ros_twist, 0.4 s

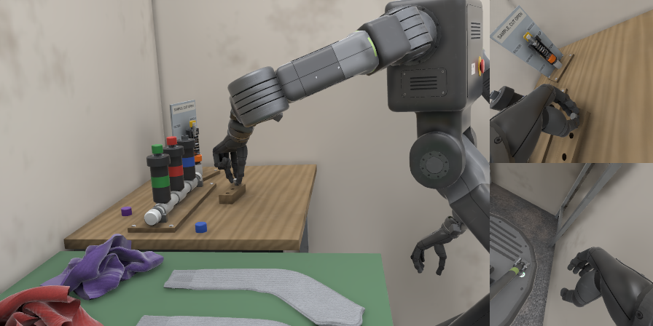R 59 -280 477, 0 0 -100, 100 0 0, 40, tips 15 20 124, 21 74 126, 4 75 125, -12 75 122, -28 77 109. L 479 146 845, 0 0 -100, -87 49 0, 7, tips 15 -35 125, 24 -56 126, 6 -58 125, -10 -41 66, -21 -39 60. Base. Camera -281 1353 1180, 51 -84 -20, -86 -51 -6

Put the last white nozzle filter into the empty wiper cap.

right_twist: {linear: {x: 0.000, y: 0.000, z: 0.000}, angular: {x: 0.00, y: 0.00, z: 0.00}}
right_gripper: {position: 0.040}
right_thumb: {thumb_x: 0.000, thumb_y: 0.000, thumb_z: 0.000}
right_index: {index_x: 0.000, index_y: 0.000, index_z: 0.000}
right_middle: {middle_x: 0.000, middle_y: 0.000, middle_z: 0.000}
right_ring: {ring_x: 0.000, ring_y: 0.000, ring_z: 0.000}
right_little: {little_x: 0.000, little_y: 0.000, little_z: 0.000}
left_twist: {linear: {x: -0.001, y: 0.000, z: 0.052}, angular: {x: 0.00, y: 0.00, z: 0.02}}
left_gripper: {position: 0.000}
left_thumb: {thumb_x: 0.002, thumb_y: -0.018, thumb_z: -0.006}
left_index: {index_x: -0.002, index_y: 0.011, index_z: -0.004}
left_middle: {middle_x: -0.002, middle_y: 0.010, middle_z: -0.003}
left_ring: {ring_x: 0.000, ring_y: 0.000, ring_z: -0.012}
left_little: {little_x: 0.003, little_y: -0.002, little_z: -0.012}
cmd_vel: {linear: {x: 0.000, y: 0.000}, angular: {z: 0.000}}
